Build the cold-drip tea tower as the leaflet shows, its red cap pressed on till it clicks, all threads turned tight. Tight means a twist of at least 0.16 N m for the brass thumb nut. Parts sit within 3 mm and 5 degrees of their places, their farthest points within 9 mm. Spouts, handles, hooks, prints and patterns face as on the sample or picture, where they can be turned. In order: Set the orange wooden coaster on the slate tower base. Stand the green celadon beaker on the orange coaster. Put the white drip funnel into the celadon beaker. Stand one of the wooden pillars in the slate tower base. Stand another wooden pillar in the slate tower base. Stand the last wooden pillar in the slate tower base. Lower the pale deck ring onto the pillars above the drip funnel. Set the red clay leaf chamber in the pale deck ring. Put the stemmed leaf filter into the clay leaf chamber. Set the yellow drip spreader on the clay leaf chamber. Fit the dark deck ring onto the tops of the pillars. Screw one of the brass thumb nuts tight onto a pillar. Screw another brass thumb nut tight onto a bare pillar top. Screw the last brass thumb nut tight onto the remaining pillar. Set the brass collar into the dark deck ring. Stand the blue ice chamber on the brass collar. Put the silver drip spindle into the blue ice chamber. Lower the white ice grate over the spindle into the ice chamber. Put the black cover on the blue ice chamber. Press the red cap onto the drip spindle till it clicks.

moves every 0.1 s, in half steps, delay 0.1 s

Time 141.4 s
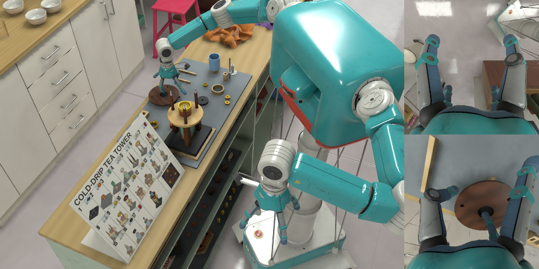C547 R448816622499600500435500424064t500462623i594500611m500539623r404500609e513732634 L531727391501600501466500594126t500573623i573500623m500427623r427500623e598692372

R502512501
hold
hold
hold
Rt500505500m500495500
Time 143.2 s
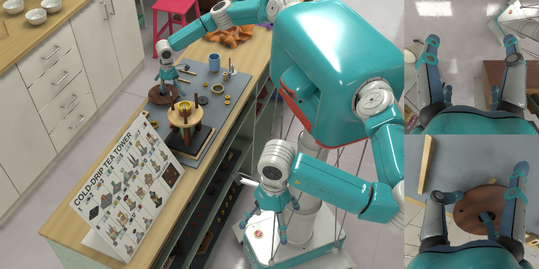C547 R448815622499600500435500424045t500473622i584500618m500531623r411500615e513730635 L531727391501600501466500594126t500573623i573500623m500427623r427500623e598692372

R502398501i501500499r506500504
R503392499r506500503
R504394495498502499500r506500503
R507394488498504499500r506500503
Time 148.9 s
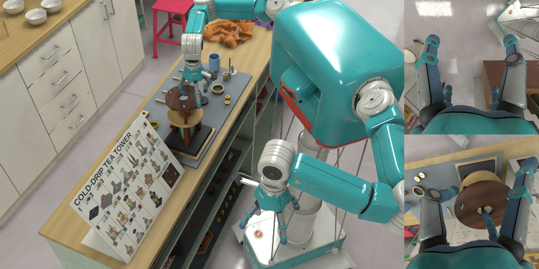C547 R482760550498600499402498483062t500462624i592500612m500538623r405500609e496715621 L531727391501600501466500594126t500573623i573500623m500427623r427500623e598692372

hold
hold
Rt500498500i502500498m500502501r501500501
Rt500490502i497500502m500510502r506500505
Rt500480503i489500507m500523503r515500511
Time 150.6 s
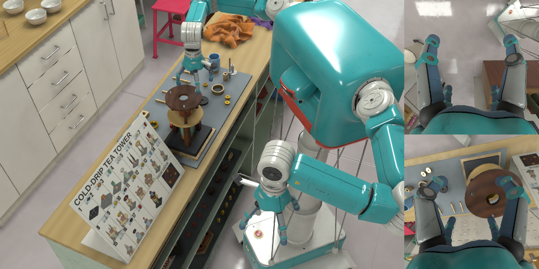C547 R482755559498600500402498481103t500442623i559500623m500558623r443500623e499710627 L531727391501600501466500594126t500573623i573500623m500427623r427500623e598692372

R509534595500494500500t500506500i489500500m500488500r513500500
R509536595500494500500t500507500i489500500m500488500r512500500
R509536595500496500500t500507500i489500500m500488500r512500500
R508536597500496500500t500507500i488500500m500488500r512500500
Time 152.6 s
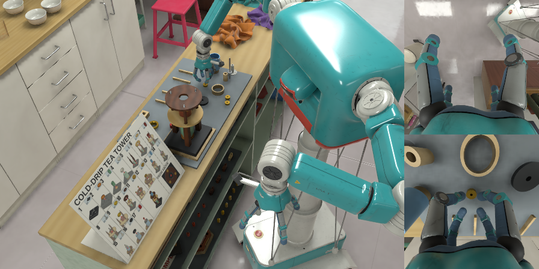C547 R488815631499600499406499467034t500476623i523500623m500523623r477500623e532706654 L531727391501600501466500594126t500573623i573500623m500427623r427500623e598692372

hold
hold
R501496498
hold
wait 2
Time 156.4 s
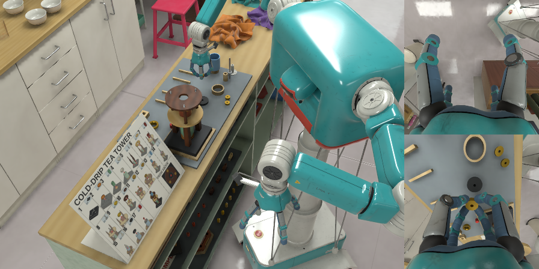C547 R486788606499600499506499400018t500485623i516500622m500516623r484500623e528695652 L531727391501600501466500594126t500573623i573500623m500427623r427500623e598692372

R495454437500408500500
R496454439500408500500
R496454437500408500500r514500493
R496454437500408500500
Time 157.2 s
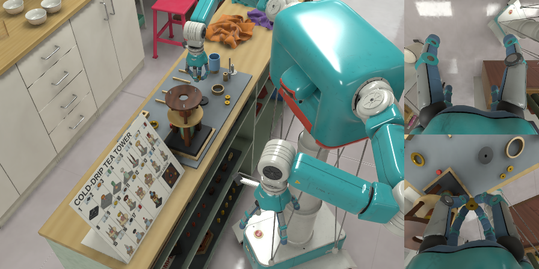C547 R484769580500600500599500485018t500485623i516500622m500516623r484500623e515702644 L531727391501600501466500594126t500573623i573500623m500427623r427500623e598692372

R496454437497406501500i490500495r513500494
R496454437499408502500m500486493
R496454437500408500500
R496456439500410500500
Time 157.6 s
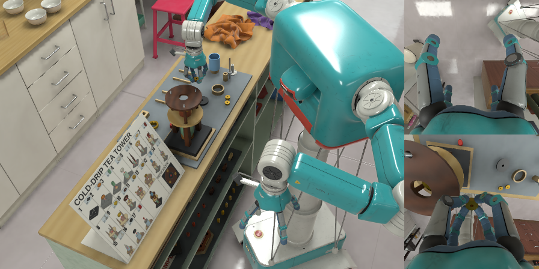C547 R483760567499600499586501552018t500485623i516500622m500516623r484500623e505703636 L531727391501600501466500594126t500573623i573500623m500427623r427500623e598692372

R497468451500422500500
R499490467500446500500
R502504481500470500500
hold
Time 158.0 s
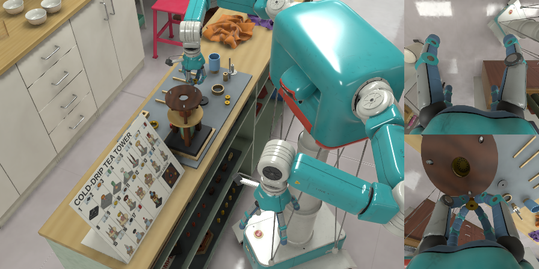C547 R482754556500600499546501589018t500485623i516500622m500516623r484500623e498705627 L531727391501600501466500594126t500573623i573500623m500427623r427500623e598692372

hold
R500498500500500500500
hold
hold
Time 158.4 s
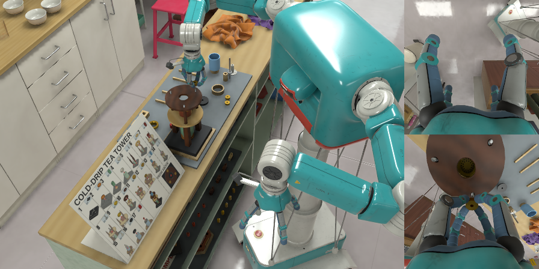C547 R482755555500600500541501591018t500485623i516500622m500516623r484500623e497705626 L531727391501600501466500594126t500573623i573500623m500427623r427500623e598692372

hold
hold
R503508503499500502500
R502518505
R502522505i491500496
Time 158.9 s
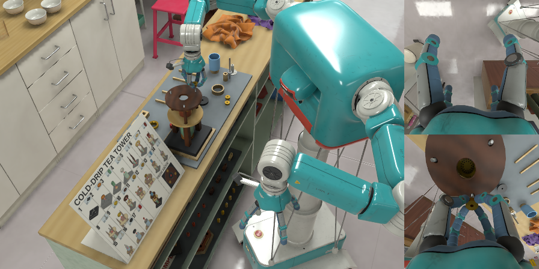C547 R482757555499600499541501591018t500485623i516500622m500516623r484500623e498706626 L531727391501600501466500594126t500573623i573500623m500427623r427500623e598692372

R503520503
R502518501
R502514501
R502508501
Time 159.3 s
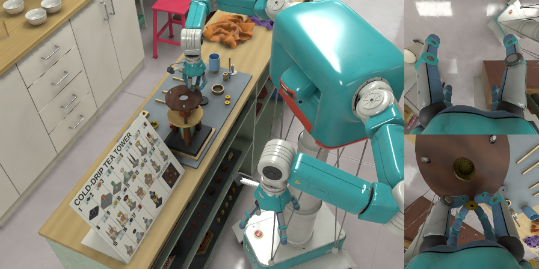C547 R482761556499600499541501591018t500485623i516500622m500516623r484500623e498708627 L531727391501600501466500594126t500573623i573500623m500427623r427500623e598692372

hold
Rt500511495i489500495m500484492r515500493
Rt500512493i487500493m500482490r516500491
Rt500514493i485500493m500480489r518500490
hold
R502500501500508500500t500514492i484500492m500479488r519500489
R502500501500548500500
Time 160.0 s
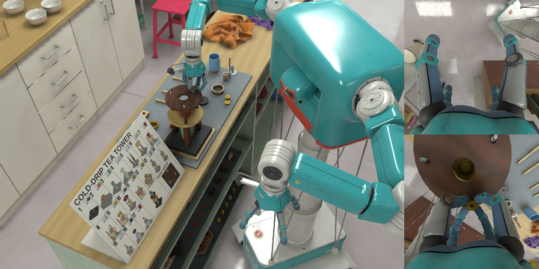C547 R482761556499600499541501591017t500485623i516500622m500516623r485500623e498709627 L531727391501600501466500594126t500573623i573500623m500427623r427500623e598692372

R500500500500594500500m500480489r518500490
R500500500500618500500
R502500501498622499500
R502500501498622499500m500479488r519500489
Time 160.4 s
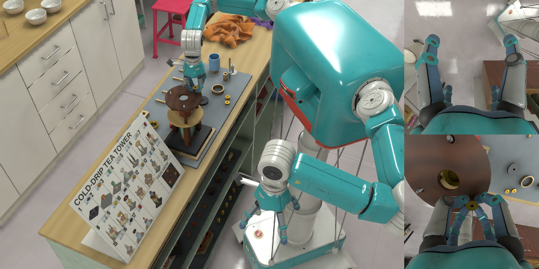C547 R482761556499600499589502546017t500485623i516500622m500516623r485500622e498710626 L531727391501600501466500594126t500573623i573500623m500427623r427500623e598692372

R502500501501622498500
R502500501501622498500
R502500501500622500500
R502500501500622500500
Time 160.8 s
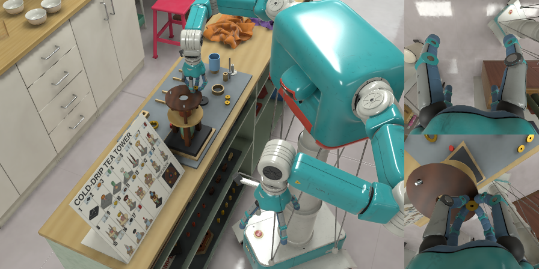C547 R482761556499600499592501460017t500485623i516500622m500516623r485500622e499712626 L531727391501600501466500594126t500573623i573500623m500427623r427500623e598692372

R502500501498622499500
R502500501498622499500
R502500501500622500500
R502502501501622498500
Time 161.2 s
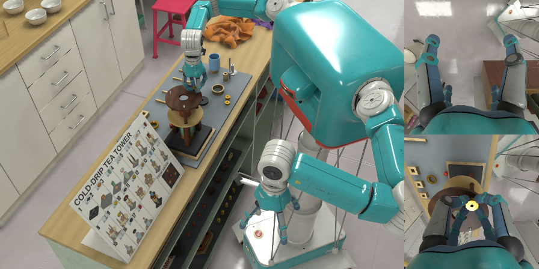C547 R482761556499600498528499404017t500485623i516500622m500516623r485500622e499714626 L531727391501600501466500594126t500573623i573500623m500427623r427500623e598692372

R502502501499622497500
R502500501498622499500
R502500501500622500500t500515492i483500491m500478487
R502502501501622498500
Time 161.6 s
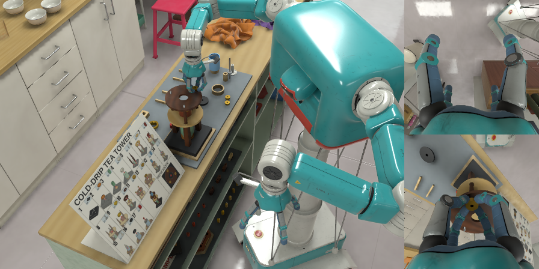C547 R482761556498600498443498418017t500485623i516500622m500516623r485500622e500717626 L531727391501600501466500594126t500573623i573500623m500427623r427500623e598692372

R502502501501622498500
R502500501500622500500
R502500501500622500500e500498500
R502502501498622499500e499490502
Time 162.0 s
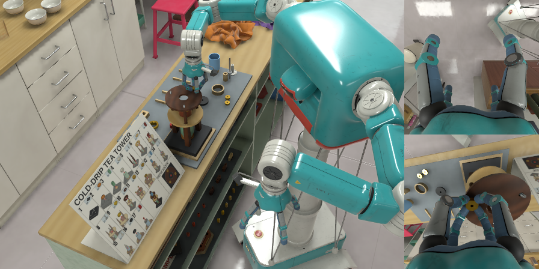C547 R482761556499600499400498492017t500485623i516500622m500516623r485500622e500721625 L531727391501600501466500594126t500573623i573500623m500427623r427500623e598692372

R502502501500622500500
R502500501500622500500
R502502501498622499500
R501502503498622499500
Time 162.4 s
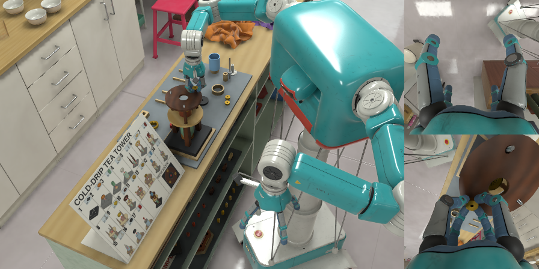C547 R482761555498600499431500572017t500485623i516500622m500516623r485500622e500721625 L531727391501600501466500594126t500573623i573500623m500427623r427500623e598692372

R501500503501614498500
R502502501501572498500
R502502501500528500500
hold
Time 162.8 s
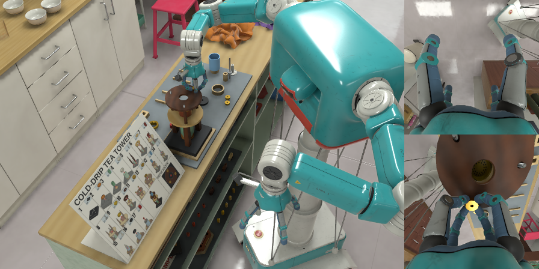C547 R482761555499600499488501599017t500485623i516500622m500516623r485500622e501724624 L531727391501600501466500594126t500573623i573500623m500427623r427500623e598692372

hold
R502502501500494500500t500511494i487500494m501484492r514500493
R502500501500478500500t500504498i495500498m500494498r505500498
R502500501500440500500t500499500i501500500m500501500r499500500
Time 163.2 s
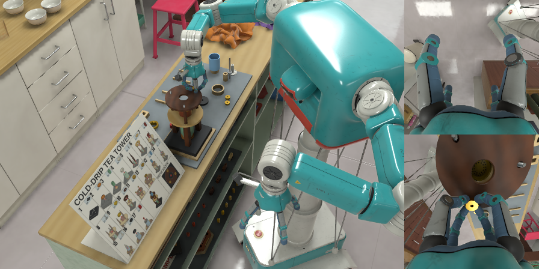C547 R482761555498600499486501599018t500485623i516500622m500516623r485500622e501724624 L531727391501600501466500594126t500573623i573500623m500427623r427500623e598692372

R501498503502402501500t500498500i502500500m500502500r498500500
R501498503502384501500t500497500i503500500m500503500r497500500
R502496501500380500500t500496500i504500500m500504500r496500500
R502496501500380500500t500495500i505500500m500504500r496500500
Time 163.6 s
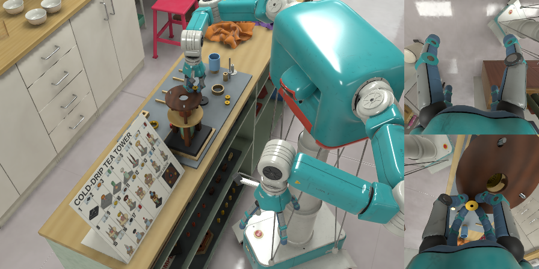C547 R482761556499600499425499566023t500482623i518500622m500519623r482500623e501721625 L531727391501600501466500594126t500573623i573500623m500427623r427500623e598692372

R502496501500380500500i503500501
R502496501500380500500r498500500
R500496500500380500500m500501500
R500498500499380502500
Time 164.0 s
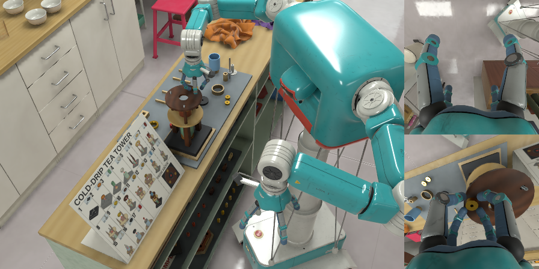C547 R482761556499600499401499485031t500478623i522500623m500522623r478500623e500718626 L531727391501600501466500594126t500573623i573500623m500427623r427500623e598692372

R502498501500380500500
R502498501500380500500
R500496500502380501500i501500500
R502498501501380503500
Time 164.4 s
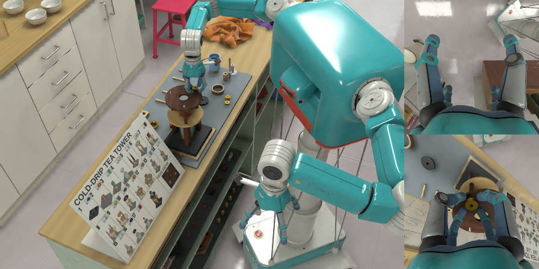C547 R482761556499600499449499414031t500478623i522500623m500522623r478500623e499715626 L531727391501600501466500594126t500573623i573500623m500427623r427500623e598692372

R502498501499382502500
R502498501500380500500
R500496500500380500500
R500496500500380500500
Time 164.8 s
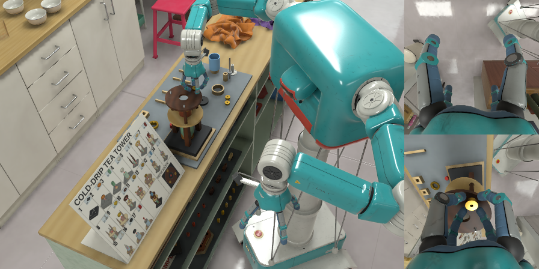C547 R482761556499600499533499406031t500478623i523500623m500522623r478500623e499713626 L531727391501600501466500594126t500573623i573500623m500427623r427500623e598692372

R502498501502380501500
R502498501502380501500
R502498501500380500500
R502498501500382500500
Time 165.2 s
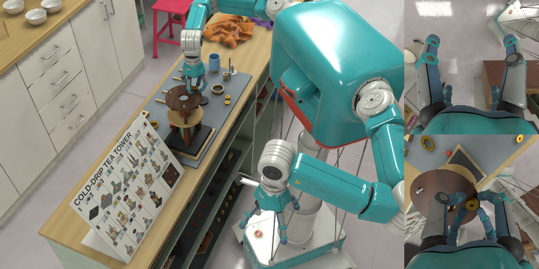C547 R482761556499600499594501466031t500478623i523500623m500522623r478500623e498711626 L531727391501600501466500594126t500573623i573500623m500427623r427500623e598692372

R502496501499382502500
R502496501499380502500
R502498501500380500500
R502498501500380500500
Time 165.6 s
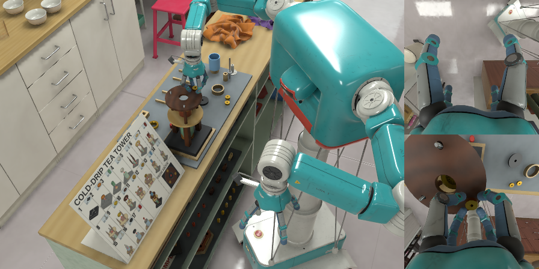C547 R482761556499600499586501550031t500478623i523500623m500522623r478500623e498709627 L531727391501600501466500594126t500573623i573500623m500427623r427500623e598692372

R500498500500388500500
R502498501500430500500
R502496501500474500500
hold
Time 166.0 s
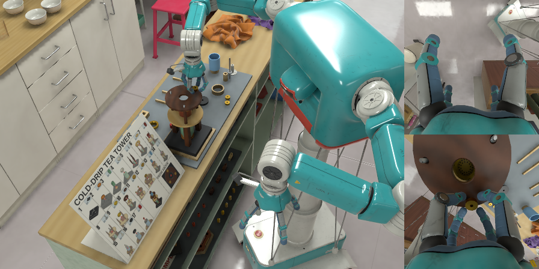C547 R482761556499600499540501592031t500478623i523500623m500522623r478500623e498707627 L531727391501600501466500594126t500573623i573500623m500427623r427500623e598692372

hold
Rt500504500i496500500m500496500r503500500
Rt500505500i495500500m500495500r504500500
Ri495500500
Rt500504500i495500500m500496500r504500500
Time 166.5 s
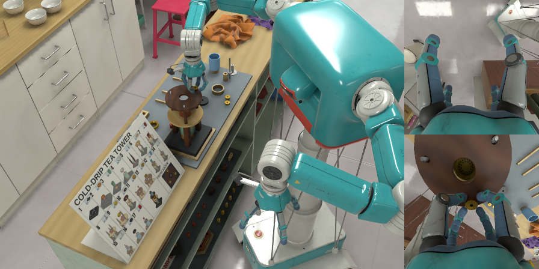C547 R482761556499600499539501592026t500480623i521500623m500520623r480500623e498707627 L531727391501600501466500594126t500573623i573500623m500427623r427500623e598692372

Rt500506498i491500496m500491496r508500497
Rt500512493i482500490m500482490r517500491
R502498501499508502500t500515492i479500488m500479488r521500489
R502498501499548502500t500512493i483500490m500482490r517500490
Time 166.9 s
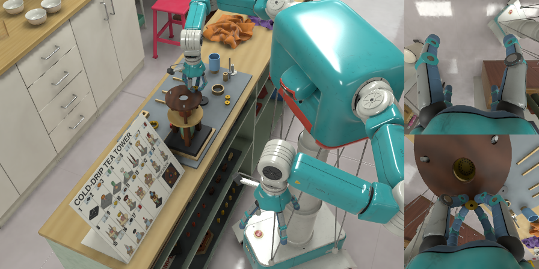C547 R482761556499600499539501592018t500484623i516500622m500516622r484500622e498707627 L531727391501600501466500594126t500573623i573500623m500427623r427500623e598692372

R502498501500594500500t500512493i482500490m500481490r518500490
R500498500501616498500t500513493
R500498500500620500500
R500498500500622500500i481500489m500480489r519500489
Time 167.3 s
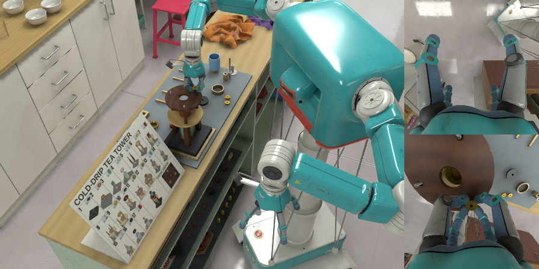C547 R482761556499600499582501557017t500485622i515500622m500515622r484500622e498709626 L531727391501600501466500594126t500573623i573500623m500427623r427500623e598692372

R503498499500622500500
R503498499500622500500e500504500
R503498499498622499500
R502498501498622499500
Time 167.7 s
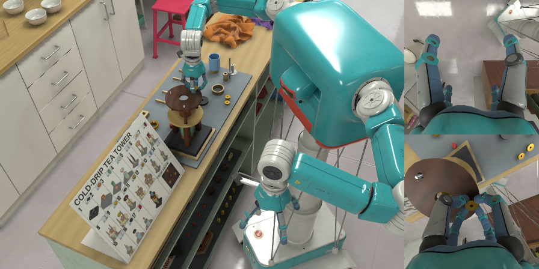C547 R482761555499600499596501472017t500485622i515500622m500515622r484500622e498710626 L531727391501600501466500594126t500573623i573500623m500427623r427500623e598692372

R502498501500622500500
R502498501500622500500
R500498500500620500500
R500498500500620500500
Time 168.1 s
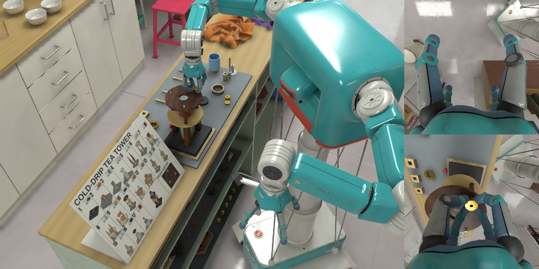C547 R482761555499600499528499404017t500485622i515500622m500515622r484500622e499713626 L531727391501600501466500594126t500573623i573500623m500427623r427500623e598692372

R502498501498620499500
R502498501498622499500
R502498501500622500500i482500490m500481489r518500490
R502498501500622500500
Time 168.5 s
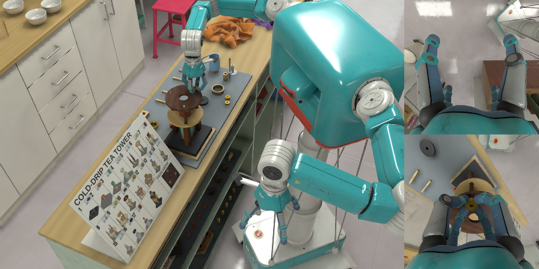C547 R482761555499600499453498412017t500485622i515500622m500515622r484500622e499715626 L531727391501600501466500594126t500573623i573500623m500427623r427500623e598692372

R502498501498622499500
R502498501498620499500
R502500501500622500500
R502498501501622498500
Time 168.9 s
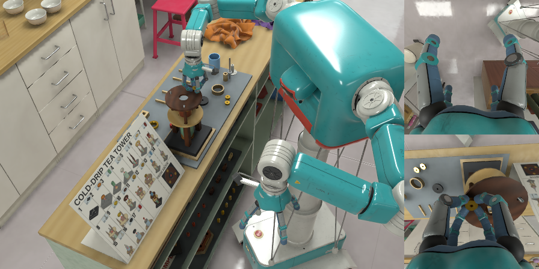C547 R482762555499600499402498481017t500485622i515500622m500515622r484500622e500718626 L531727391501600501466500594126t500573623i573500623m500427623r427500623e598692372

R502498501498620499500
R502500501498620499500e503508499
R502498501500622500500e497488501
R500498500500622500500
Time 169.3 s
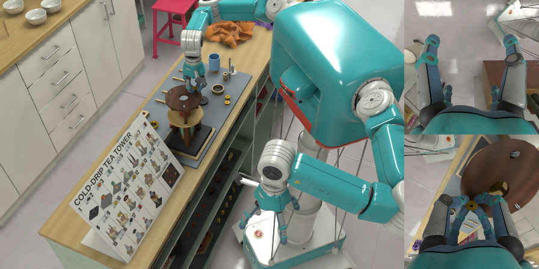C547 R482762555499600499431500573017t500485622i515500622m500515622r484500622e500720625 L531727391501600501466500594126t500573623i573500623m500427623r427500623e598692372

R502500501500612500500
R502500501500572500500
R502498501500528500500
hold
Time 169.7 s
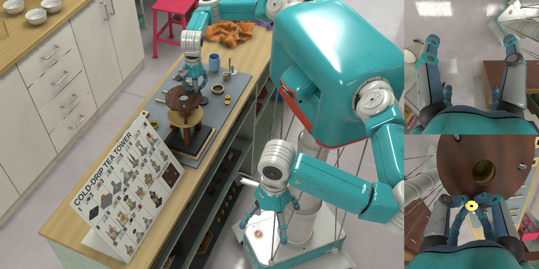C547 R482762555499600499487501599017t500485622i515500622m500515622r484500622e500721625 L531727391501600501466500594126t500573623i573500623m500427623r427500623e598692372

hold
R502498501500492500500t500510495i486500493m500485492r514500493
R502498501500476500500t500503499i495500498m500495498r505500498
R500498500500438500500t500499500i501500500m500501500r499500500
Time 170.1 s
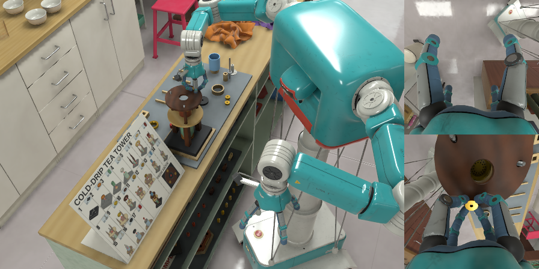C547 R482762555499600499488501599017t500485622i515500622m500515622r484500622e500721625 L531727391501600501466500594126t500573623i573500623m500427623r427500623e598692372

R500498500500402500500t500498500i502500500m500502500r498500500
R502498501500384500500t500497500i503500500m500503500r497500500
R502498501500380500500
R502496501499380502500t500498500i502500500m500502500
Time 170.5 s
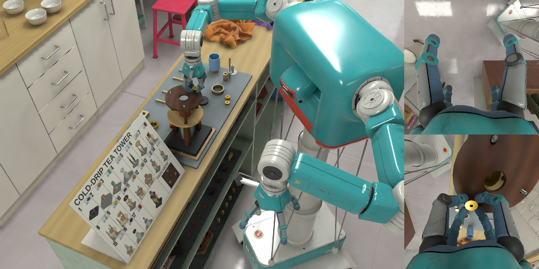C547 R482762555499600499433500574022t500482622i518500622m500518622r482500622e500719625 L531727391501600501466500594126t500573623i573500623m500427623r427500623e598692372

R502496501499380502500i502500500m500502500
R502498501500380500500t500498500i502500500m500502500r498500500
R500498500500380500500i503500501m500503501r498500501
R500498500500380500500t500498501r498500501
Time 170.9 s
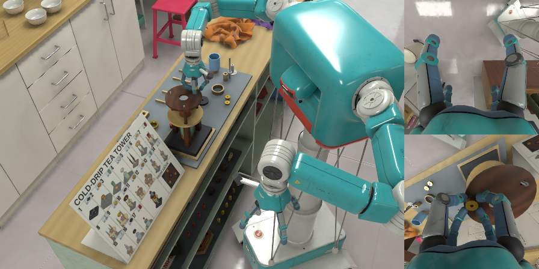C547 R482762555499600499400499495027t500480622i520500622m500520622r480500622e500716626 L531727391501600501466500594126t500573623i573500623m500427623r427500623e598692372

R502496501499380502500r498500501
R502496501501380503500
R502498501502378501500t500499500
R500498500500380500500
